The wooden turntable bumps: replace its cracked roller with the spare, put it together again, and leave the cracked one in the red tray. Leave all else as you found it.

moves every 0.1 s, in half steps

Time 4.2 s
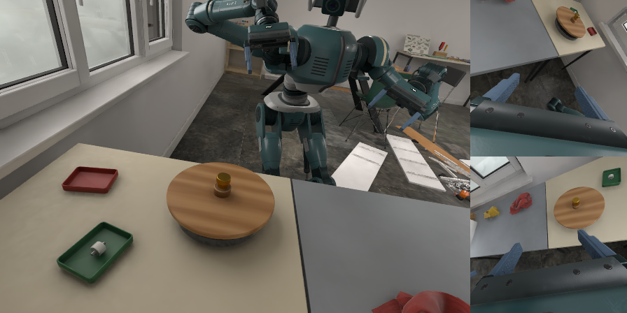C533 R531539422516568428402521499110e468520511 L631568435433563460432470567110e713575500

hold
B501499500
B503495498
B506491497
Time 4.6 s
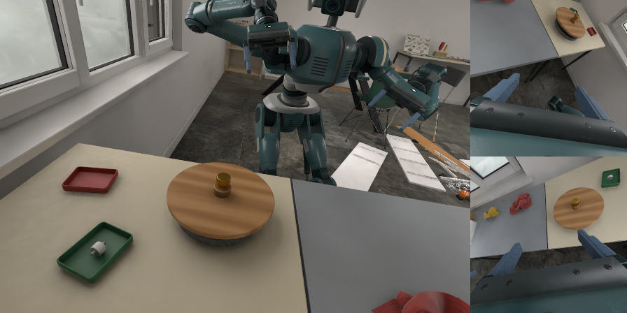C533 R529539421516568428402521499110e467520510 L629568434433563461432470567110e712575499

B509486495
B511481494
B514477493
B516474492
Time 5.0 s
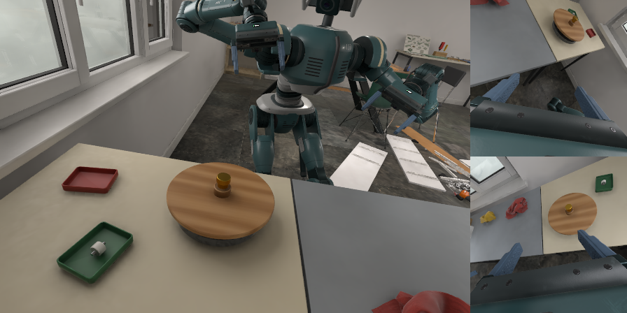C533 R520539415514568428402521501110e460520506 L620568426432563462433470568110e705575490

B518471490
B519469489
B520466489
B521464488
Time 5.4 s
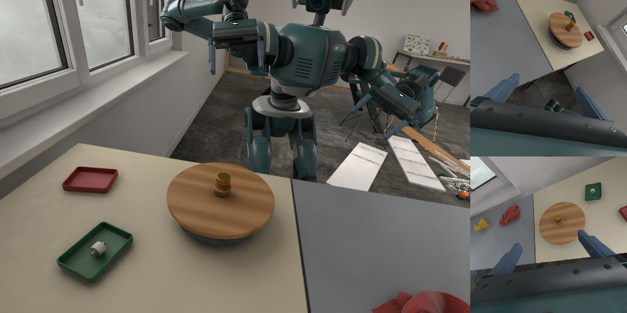C533 R506539407512568427402521504110e448520499 L607568415431563464435470570110e692575475

B522463488
B523464488
B523463488
B522464488
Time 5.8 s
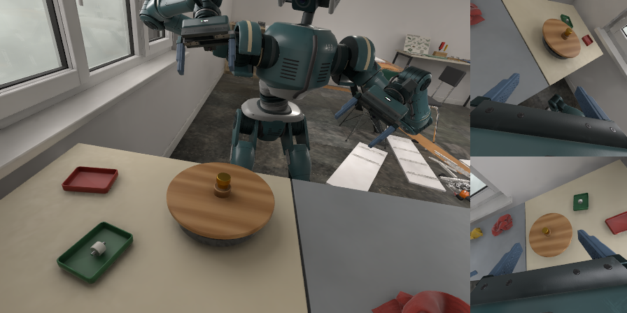C533 R488539396509568427403521507110e433520491 L589568401430563467438470573110e676575458

B520466488
B520468489
B518470490
B516473491
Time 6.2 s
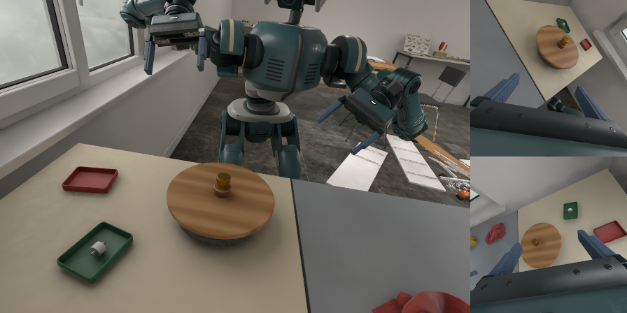C533 R469539387507568427403522511110e420520485 L570568388429563469441470575110e662575443

B514477492
B512481494
B510484495
B507489496
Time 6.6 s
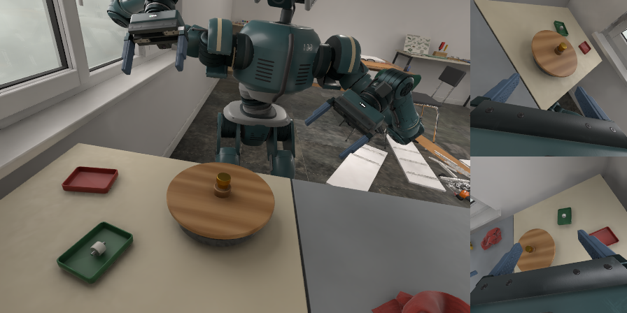C533 R460539383505568427403522513110e412520481 L561568382428563471442470576110e652575434

B504494498
hold
hold
hold
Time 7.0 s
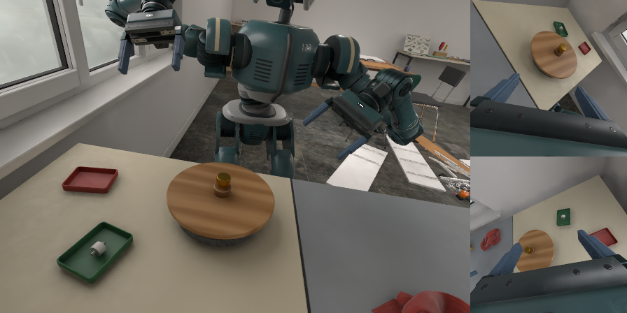C533 R459539383505568427403522513110e410520480 L560568382428563471443470576110e651575433

hold
R518508496504496496460
R537516490511492493460
R546524484515490493460
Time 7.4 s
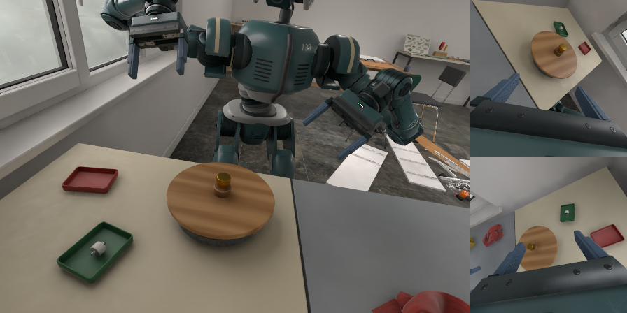C533 R464542381510571431403524510092e409522474 L560568382428563471443470576110e651575433

R548526485515490495460
R548526487515490493464
R546530486517492494500e511612362
R550538483520492496500e530608358
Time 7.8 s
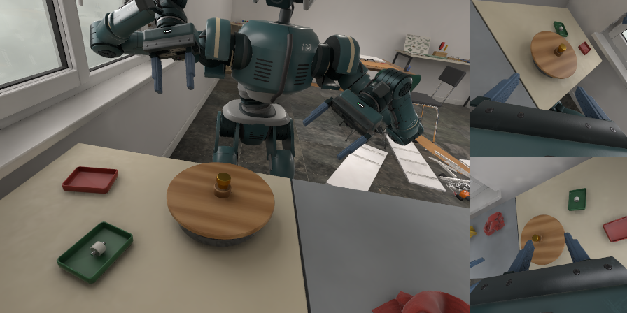C533 R475548378518579441404527507056e408538450 L560568382428563471442470576110e651575433

R558542478524492496500e545576372
R563550476528494501500
R563560472532496503500e556532401
R561566470534500503500e550506420
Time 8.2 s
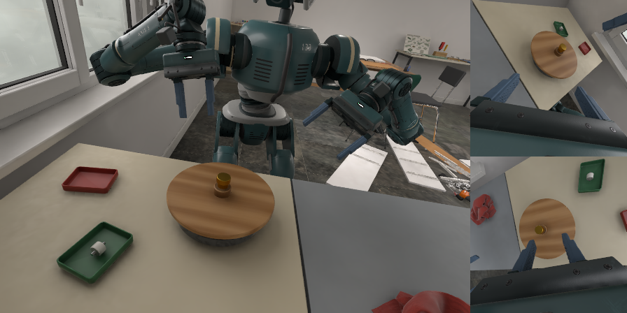C533 R489560373519590461403524509052e420551424 L560568381428563471442470576110e651575433

R553566471533504507500e545486434
R543562472533508509500e542482442
R537560473531512509500e545484446
R535556475529516511500e545480450
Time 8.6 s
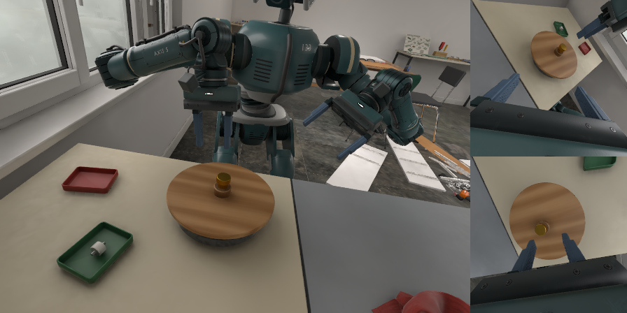C533 R498574367509598484403512521052e430548411 L560568381428563471442470576110e651575433

R532552477527518513500e545474454
R526542482523516510500e540486464
R519530488518512506500e533490473
R511518493510506503500e522496484
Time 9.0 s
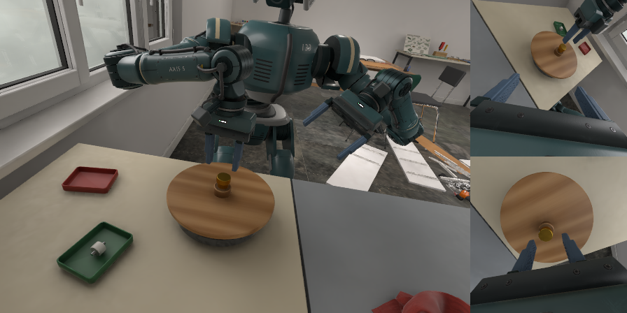C533 R504582364500600499405501532052e439544402 L560568381428563471443470576110e651575433

R504506496502502502500e504498496
hold
hold
R502498500500504500500
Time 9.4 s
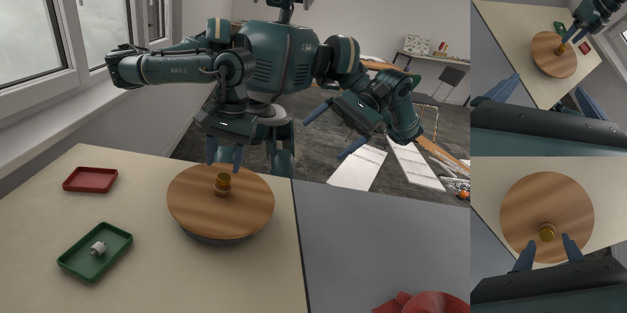C533 R504582363500600499406500533052e440544402 L560568381428563471443470576110e651575433

R500500500500528500500
R500500500500556500500
R500500502500578500500
R500500500500590500500
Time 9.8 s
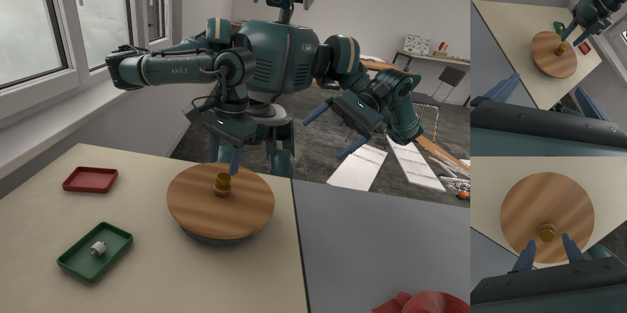C533 R504582364499600499430500572052e441545402 L560568381428563471443470576110e651575433

R500500500500596498500
R500500500500596498500e500498500
R500500500502586500500e498480500
R500502500502570500500
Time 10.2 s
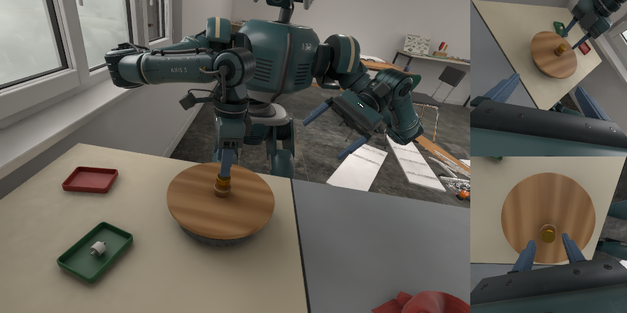C533 R504582363500600500490500600052e440544402 L560567381428563471443470576110e651575433

R502508500500546500500e496492502
R502516498500528500500
R504522498500524500500
R504532498500530500500
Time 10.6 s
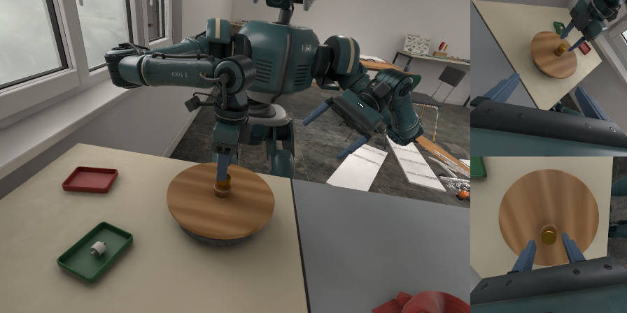C533 R505585363500600500512500599052e440544402 L560568381428563471443470576110e651575433

R502538498500534500500
R502536500500532500500
R500528500500526500500
R500518500500518500460
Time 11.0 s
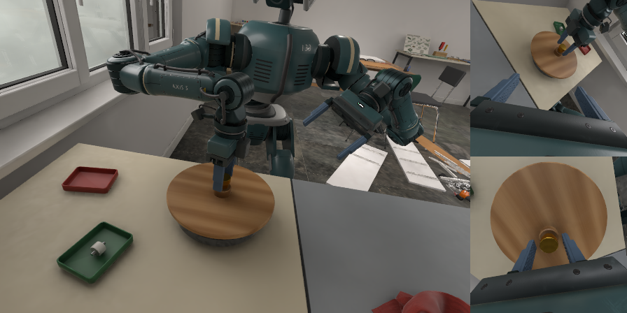C533 R505593363500600500537500593052e440547402 L560568381428563471443470576110e651575433

R500510500500508500460
R500504500500500500460
R500500500500498500460
hold
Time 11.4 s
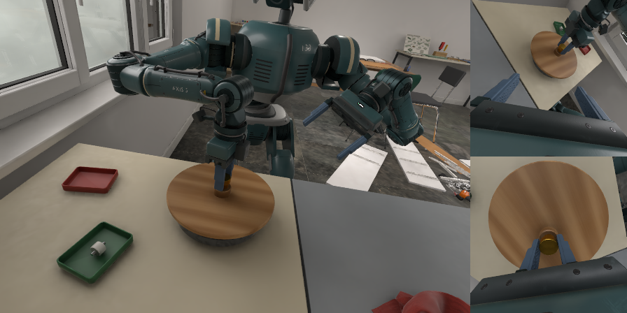C533 R505594363500600500538500592033e440548402 L560568382428563471443470576110e651575433

hold
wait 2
R500498498500490500500
R500498498500476500500
R500498498498460500500
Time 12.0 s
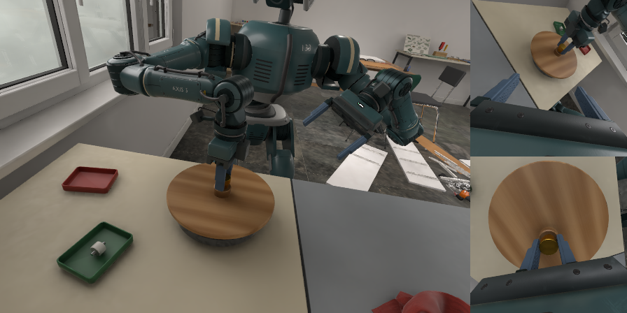C533 R505594363500600500528500596033e440548402 L560568382428563471443470576110e651575433

R500498498498448500500
R500498498500436500500
R500498498498424500500
R500498498498412500500e496490502
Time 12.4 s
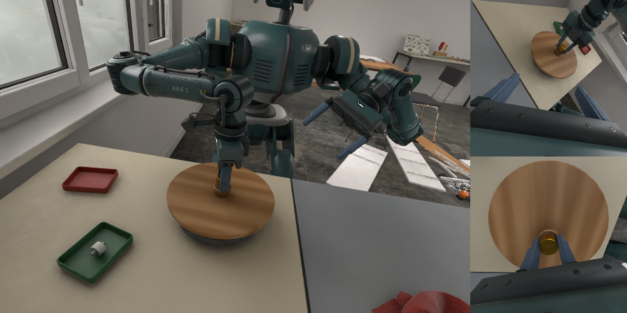C533 R505594363500600500485500599033e440548402 L560568381428563471443470576110e651575433

R500498498498402500500
R500498498498398500500
R500498500498396500500
R500498500498394500500
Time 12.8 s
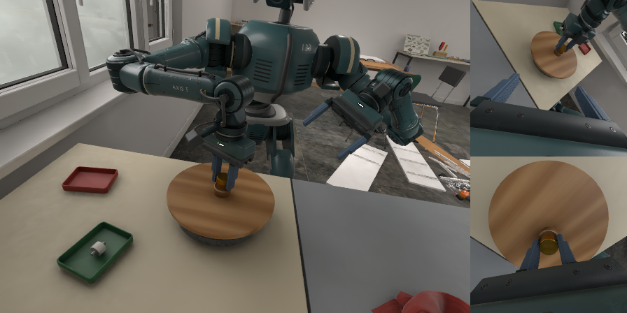C533 R505594363499600500415499552033e440546402 L560568381428563471443470576110e651575433

R500498500498398500500e494492503
R500498500498398498500
R500498500500396498500
R498498500500398498500
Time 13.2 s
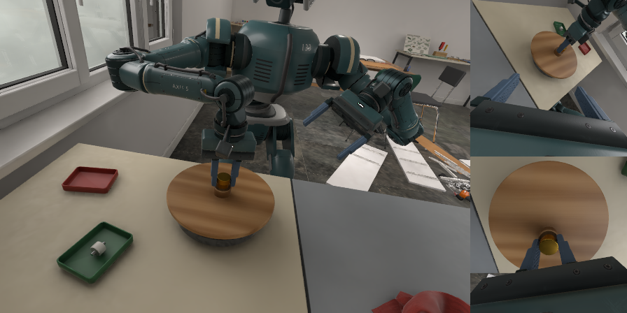C533 R505594363500600500403500478033e440545402 L560568381428563471443470576110e651575433

R498498500500398498500
R498498500500410498500e496490502
R498498500500430500511
R498498500500458500500
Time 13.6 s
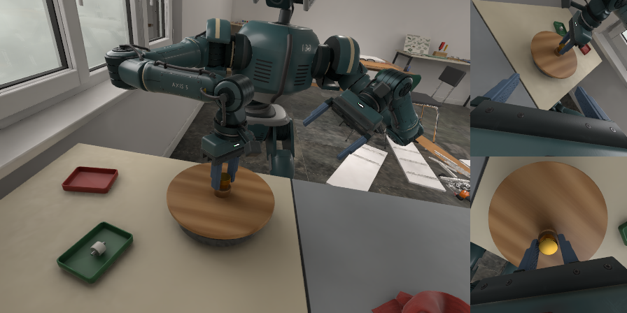C533 R505594363500600499433499426042e440544402 L560568381428563471443470576110e651575433

hold
hold
R500502500500506498500
R500502500500532498500
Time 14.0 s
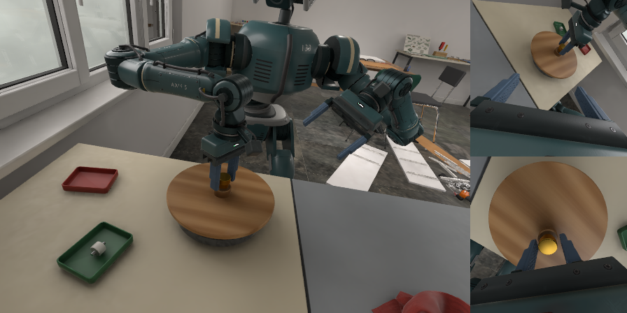C533 R505594363501600500431500427044e440544402 L560568381428563471443470576110e651575433

R500500500502560500500
R500500500502586500500
R500500500500602500500
R500500500500608500500
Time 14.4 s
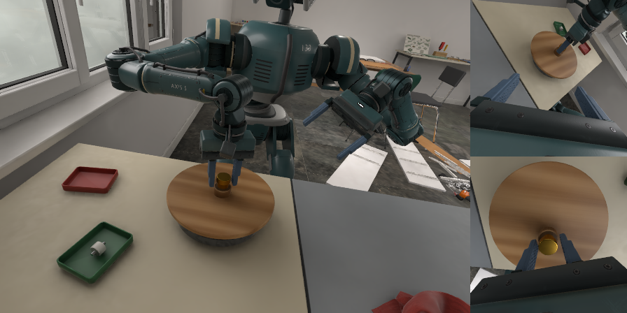C533 R505594363500600500403500476044e440546402 L560568381428563471443470576110e651575433

R500500500500610500500e500498500
R500500500500610500500
R500500502500610500500
R500500502502608500500
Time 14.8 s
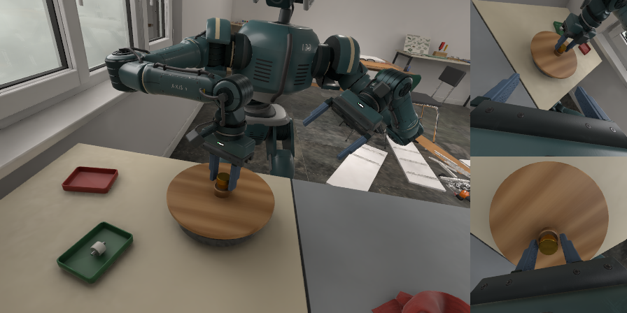C533 R505594363500600499423500564044e440546402 L560568381428563471443470576110e651575433

R500500500502608500500
R500500498500610500500
R500500500500610500500e500500500
R500500500500610500500
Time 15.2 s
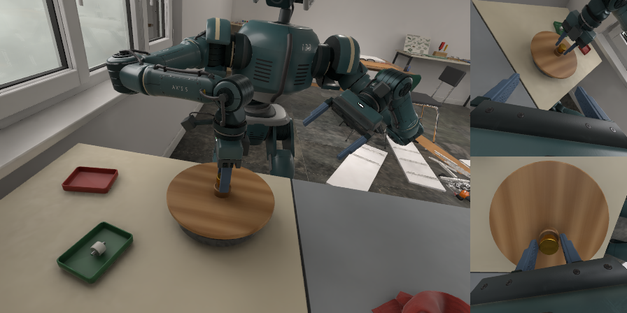C533 R505594363500600500496500600044e440547402 L560568381428563471443470576110e651575433

R500500500500608500500
R500500500502610500500
R500500500502610500500e500500500
R500500500500610500500
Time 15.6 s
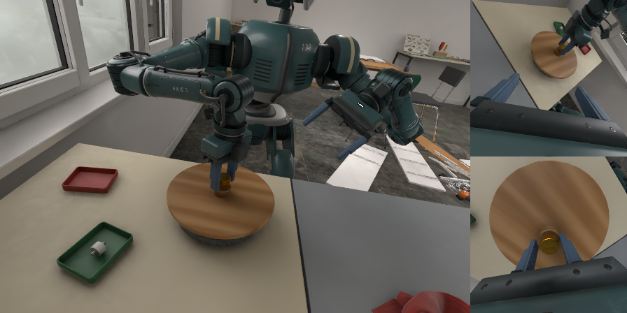C533 R505594363500600500571500570044e441548402 L560568381428563471443470576110e651575433

R500500500500610500500
R500500500500610500500
R500500500500610500500
R502500502500610500500e500502500
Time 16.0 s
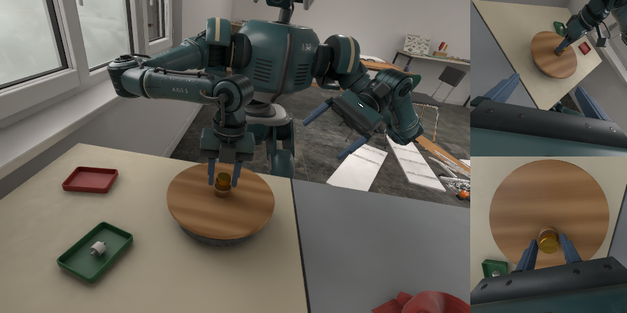C533 R505594363500600500600500494044e441550402 L560568381428563471443470576110e651575433

R502500500500608500500
R500500500500610500500
R500502500500610500500
R500500500500610500500
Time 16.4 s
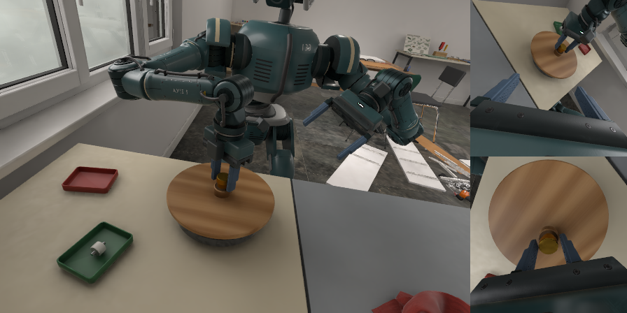C533 R505594363500600500563500422044e441551402 L560568381428563471443470576110e651575433

R500500500500606500500e498502502
R500500500500594500500
R500498500500576500460
R500500500500544500460
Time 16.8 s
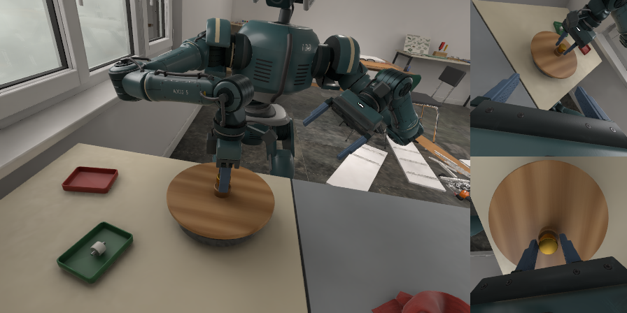C533 R505594363500600500503500400039e441552402 L560568381428563471443470576110e651575433

R500500500500516500460
R500500500500504500466
hold
hold
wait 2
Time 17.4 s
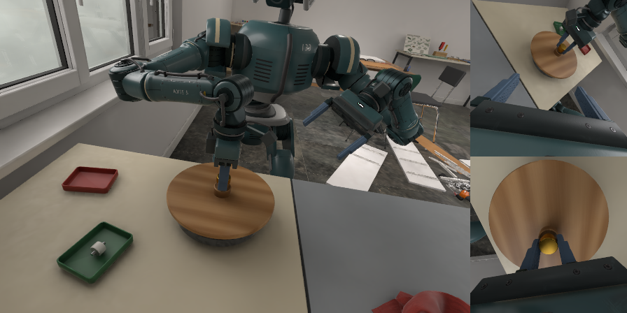C533 R505594363500600500500500400033e441552402 L560568381428563471443470576110e651575433

R500500498500468500500
R500500498500434500500
R500500500500412498500
R500500500500398498500e496492502
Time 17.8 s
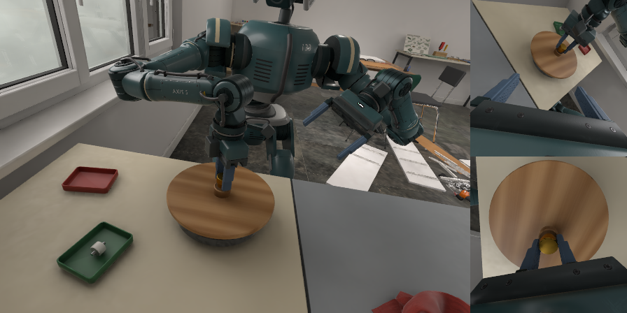C533 R505594363500600501541500409033e441552402 L560568381428563471443470576110e651575433

R500500500498392500500
R500500500498390500500
R500500500500390500500
R500500500500390500500e498492500
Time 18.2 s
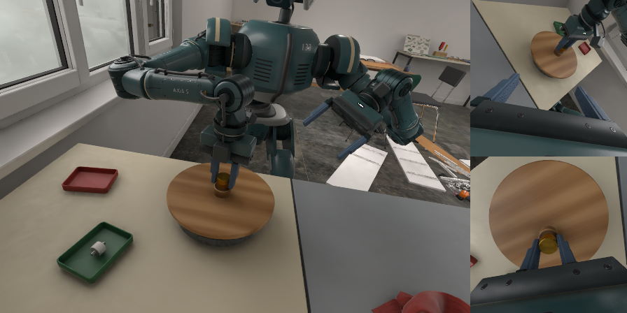C533 R505594363500600500598500478033e441550402 L560568381428563471443470576110e651575433

R498500500500390500500
R498500500500390500500
R498500500500390500500e496492502
R498500500500390500500
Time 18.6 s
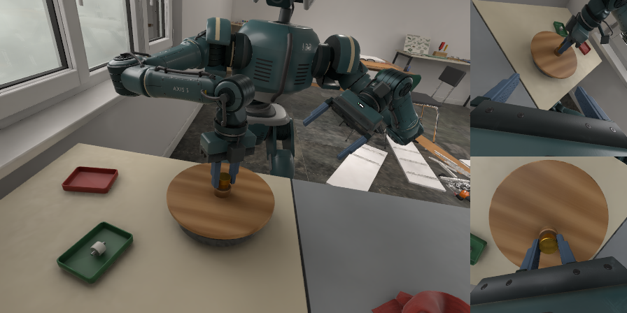C533 R505594363499600500582500558033e441548402 L560568382428563471443470576110e651575433

R498500500500390500500
R498500500500392500500
R498500500500392500500
R496500500500390500500e498490500
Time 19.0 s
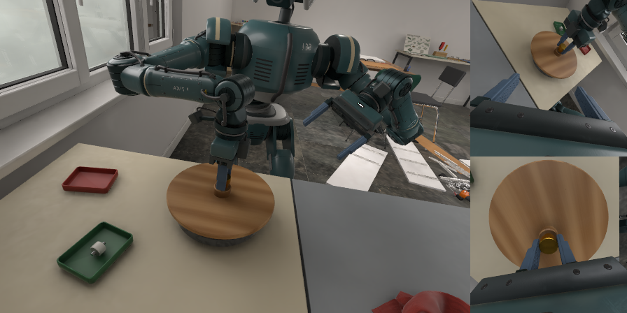C533 R505594363500600500512500599033e441548402 L560568382428563471443470576110e651575433

R496500500500390500500
R496500500500392500500
R496500498500390500500
R496500498500390500500
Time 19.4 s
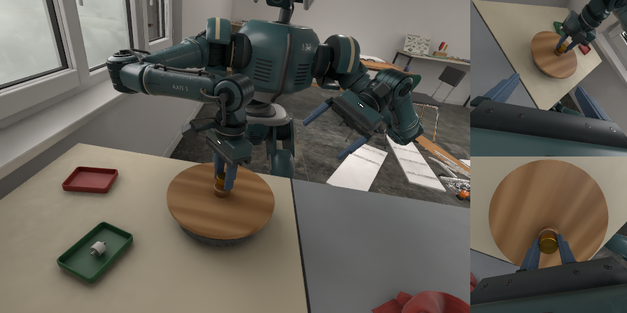C533 R505594363500600500434500575033e440547402 L560568382428563471443470576110e651575433

R496500498498392500500e498488500
R496500498498392500500
R498500498498390500500
R498500498498390500500
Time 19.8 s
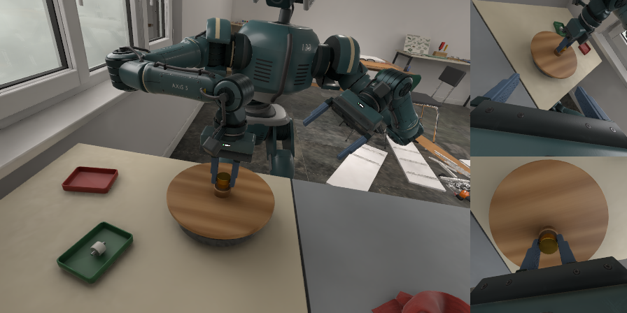C533 R505594363500600500400500503033e440545402 L560568382428563471443470576110e651575433

R498500498498390500500
R498500498498392500500
R498500498498406500500e500494500
R498500498500424500511
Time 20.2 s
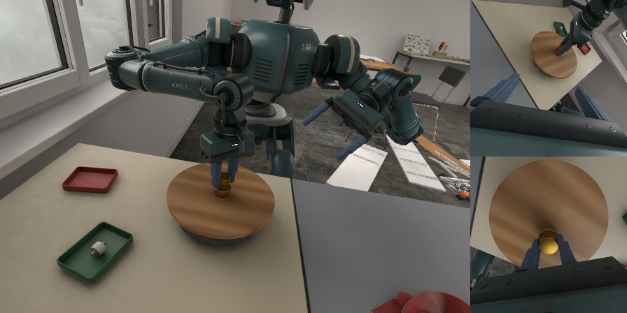C533 R505594363500600500425500434033e440545402 L560567381428563471443470576110e651575433

R498500498500456500500
hold
R502498500
R502498500500506500500
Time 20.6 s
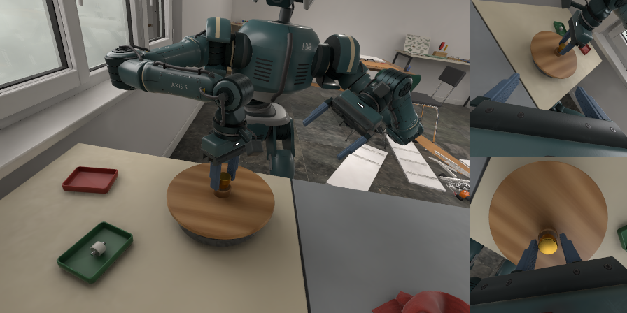C533 R505594363500600500434500425044e440545402 L560568382428563471443470576110e651575433

R500500500500532500500
R500500500500562500500
R500500500500586500500
R500500500500600500500e500500500
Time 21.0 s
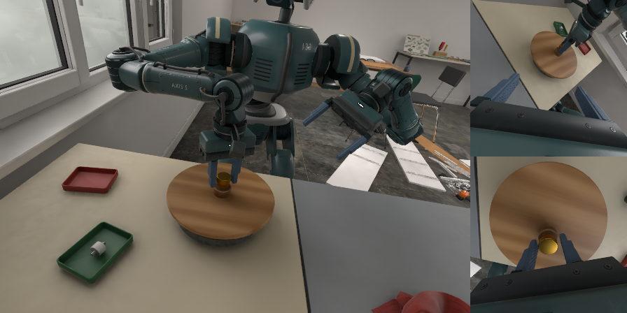C533 R505593363500600500409500458044e440545402 L560568381428563471443470576110e651575433

R500502500500608500500
R500500500500610500500
R500500500500610500500e502500498
R500500500500608500500
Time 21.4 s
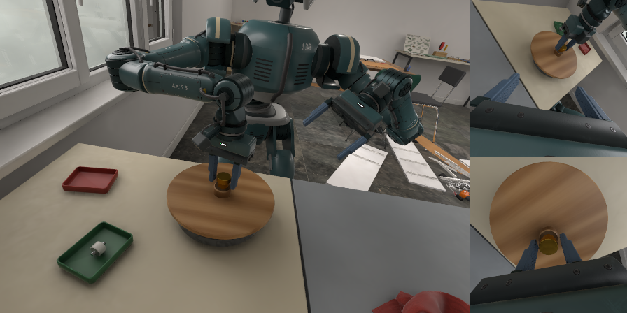C533 R505594363500600500412500548044e440546402 L560568381428563471443470576110e651575433

R500500500500608500500
R500500500500610500500
R500500500500612500500
R500500500500610500500e500502500
